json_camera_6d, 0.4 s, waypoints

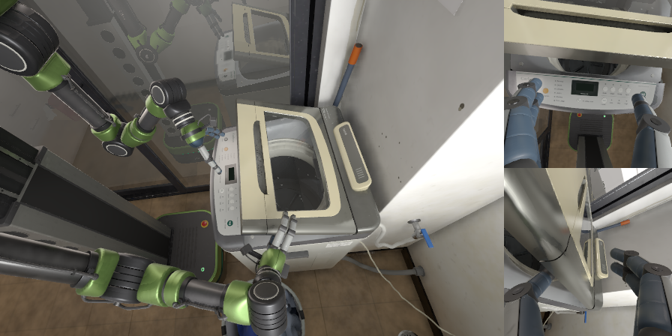R 86 158 646, 34 -69 64, 27 -58 -77, 69, tips 0 -45 145, 12 40 147, -12 41 147. L -113 -56 771, 52 43 73, 6 84 -54, 126, tips 0 75 145, 12 -74 146, -12 -74 146. Camera 1631, -15 -51 -85
{"right": {"position": [0.086, 0.158, 0.646], "rotation": [-0.902, -0.433, 0.005, 0.273, -0.578, -0.769], "gripper": 0.069, "thumb": [0.000, -0.045, 0.145], "index": [0.012, 0.040, 0.147], "middle": [-0.012, 0.041, 0.147]}, "left": {"position": [-0.113, -0.056, 0.771], "rotation": [0.849, -0.325, -0.416, 0.058, 0.840, -0.539], "gripper": 0.126, "thumb": [0.000, 0.075, 0.145], "index": [0.012, -0.074, 0.146], "middle": [-0.012, -0.074, 0.146]}}

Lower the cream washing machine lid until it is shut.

{"right": {"position": [0.084, 0.183, 0.689], "rotation": [-0.954, -0.265, 0.139, 0.101, -0.721, -0.686], "gripper": 0.052, "thumb": [0.000, -0.032, 0.144], "index": [0.012, 0.040, 0.147], "middle": [-0.012, 0.041, 0.147]}, "left": {"position": [-0.112, -0.056, 0.772], "rotation": [0.849, -0.325, -0.416, 0.058, 0.841, -0.539], "gripper": 0.126, "thumb": [0.000, 0.075, 0.145], "index": [0.012, -0.073, 0.147], "middle": [-0.012, -0.074, 0.147]}}
